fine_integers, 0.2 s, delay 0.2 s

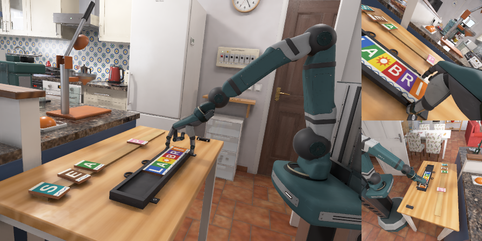R 513 -39 22, 4 12 -99, 96 -29 0, 55, tips 14 0 125, 15 94 125, 6 45 63. Camera 512 761 308, 1 -98 -22, -99 -3 10
51339,-3927,2227,-24642,-18214,-1550,5485,1355,-37,12453,1487,9382,12545,631,4514,6332

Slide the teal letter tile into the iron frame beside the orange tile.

51355,-3931,2523,-24683,-18201,-1533,6135,1461,-534,12453,1478,9881,12536,631,4391,7344
